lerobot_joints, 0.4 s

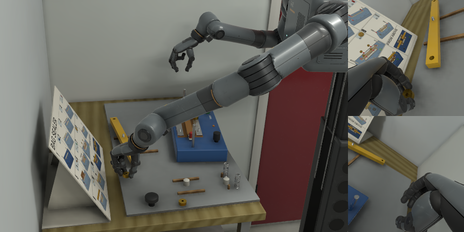R joints -12 43 -5 129 26 -71 26, 480 -330 209, 0 -1 -100, 100 0 0, 27, tips 17 25 123, 25 68 124, 6 69 124, -13 40 66. L joints 59 44 -90 62 94 -19 -10, 679 218 46, 0 1 -100, -81 59 0, 16, tips 16 -30 123, 25 -62 125, 6 -62 124, -13 -41 58. Torso joints 851. Base. Camera 591 1430 840, -4 -90 -44, -100 3 3
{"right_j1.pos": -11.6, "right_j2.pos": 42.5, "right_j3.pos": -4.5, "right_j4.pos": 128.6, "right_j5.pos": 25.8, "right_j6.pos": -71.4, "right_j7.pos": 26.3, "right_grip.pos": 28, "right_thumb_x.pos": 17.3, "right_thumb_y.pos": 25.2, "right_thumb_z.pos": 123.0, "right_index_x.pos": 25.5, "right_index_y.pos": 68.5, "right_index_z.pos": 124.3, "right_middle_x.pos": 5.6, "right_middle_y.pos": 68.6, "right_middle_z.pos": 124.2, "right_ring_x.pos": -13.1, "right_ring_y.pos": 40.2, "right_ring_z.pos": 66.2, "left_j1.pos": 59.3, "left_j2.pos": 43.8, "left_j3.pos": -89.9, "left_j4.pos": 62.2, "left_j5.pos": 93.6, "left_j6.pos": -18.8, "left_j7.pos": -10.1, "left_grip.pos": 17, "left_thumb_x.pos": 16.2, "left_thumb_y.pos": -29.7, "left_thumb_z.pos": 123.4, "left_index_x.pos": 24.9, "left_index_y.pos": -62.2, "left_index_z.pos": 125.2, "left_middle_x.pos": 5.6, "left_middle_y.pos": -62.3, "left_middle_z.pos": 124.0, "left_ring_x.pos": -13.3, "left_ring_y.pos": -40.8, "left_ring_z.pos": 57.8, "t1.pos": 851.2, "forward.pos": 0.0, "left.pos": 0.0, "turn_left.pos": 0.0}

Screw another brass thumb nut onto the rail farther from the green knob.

{"right_j1.pos": -11.6, "right_j2.pos": 42.6, "right_j3.pos": -4.4, "right_j4.pos": 128.7, "right_j5.pos": 26.0, "right_j6.pos": -71.5, "right_j7.pos": 26.3, "right_grip.pos": 28, "right_thumb_x.pos": 17.2, "right_thumb_y.pos": 25.0, "right_thumb_z.pos": 123.0, "right_index_x.pos": 25.2, "right_index_y.pos": 69.4, "right_index_z.pos": 124.3, "right_middle_x.pos": 5.6, "right_middle_y.pos": 68.8, "right_middle_z.pos": 124.3, "right_ring_x.pos": -13.3, "right_ring_y.pos": 40.2, "right_ring_z.pos": 66.3, "left_j1.pos": 59.0, "left_j2.pos": 47.8, "left_j3.pos": -80.7, "left_j4.pos": 73.7, "left_j5.pos": 104.1, "left_j6.pos": -32.7, "left_j7.pos": -38.8, "left_grip.pos": 1, "left_thumb_x.pos": 18.0, "left_thumb_y.pos": -43.7, "left_thumb_z.pos": 119.4, "left_index_x.pos": 23.9, "left_index_y.pos": -53.2, "left_index_z.pos": 122.3, "left_middle_x.pos": 5.6, "left_middle_y.pos": -58.0, "left_middle_z.pos": 122.3, "left_ring_x.pos": -13.4, "left_ring_y.pos": -42.6, "left_ring_z.pos": 56.3, "t1.pos": 850.1, "forward.pos": 0.0, "left.pos": 0.0, "turn_left.pos": 0.0}
